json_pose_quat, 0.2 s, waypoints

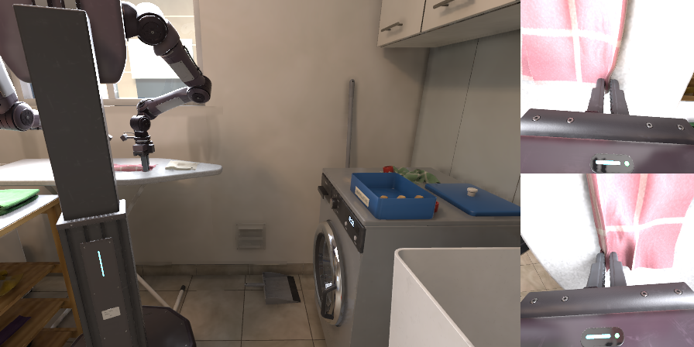R 374 -170 44, 0 0 -100, 89 -46 0, 7. L 485 49 43, 0 1 -100, -89 46 0, 8. Base. Camera -967 -122 407, 86 -41 -30, -43 -90 0
{"right": {"position": [0.374, -0.170, 0.044], "rotation": [0.000, 0.854, 0.521, 0.002], "gripper": 0.007}, "left": {"position": [0.485, 0.049, 0.043], "rotation": [0.005, -0.522, 0.853, 0.003], "gripper": 0.008}, "base": [0.000, 0.000, 0.000]}

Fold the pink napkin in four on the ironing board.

{"right": {"position": [0.378, -0.172, 0.041], "rotation": [-0.001, 0.854, 0.520, 0.000], "gripper": 0.002}, "left": {"position": [0.489, 0.047, 0.039], "rotation": [0.004, -0.522, 0.853, 0.002], "gripper": 0.003}}
